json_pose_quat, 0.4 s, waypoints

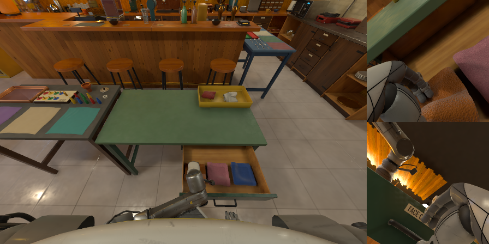R 159 -235 697, 95 0 -33, 33 0 95, 30, tips 15 28 134, 25 74 135, 6 74 135, -11 75 131. L 377 -74 705, -7 0 -100, -100 1 7, 46, tips 14 -20 134, 25 -82 136, 7 -82 136, -12 -83 132. Base. Head 0 50. Camera 128 -2 1515, 64 0 -77, 0 -100 0
{"right": {"position": [0.159, -0.235, 0.697], "rotation": [0.410, 0.578, 0.574, 0.410], "gripper": 0.030, "thumb": [0.015, 0.028, 0.134], "index": [0.025, 0.074, 0.135], "middle": [0.006, 0.074, 0.135], "ring": [-0.011, 0.075, 0.131]}, "left": {"position": [0.377, -0.074, 0.705], "rotation": [0.024, 0.702, -0.712, -0.023], "gripper": 0.046, "thumb": [0.014, -0.020, 0.134], "index": [0.025, -0.082, 0.136], "middle": [0.007, -0.082, 0.136], "ring": [-0.012, -0.083, 0.132]}, "base": [0.000, 0.000, 0.000], "head": [-0.002, 0.871]}

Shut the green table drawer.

{"right": {"position": [0.159, -0.235, 0.698], "rotation": [0.408, 0.580, 0.577, 0.405], "index": [0.025, 0.073, 0.135]}, "left": {"position": [0.370, -0.074, 0.707], "rotation": [0.043, 0.701, -0.711, -0.043], "gripper": 0.052, "thumb": [0.013, -0.017, 0.134], "index": [0.025, -0.084, 0.136], "middle": [0.007, -0.085, 0.136], "ring": [-0.012, -0.085, 0.132]}}
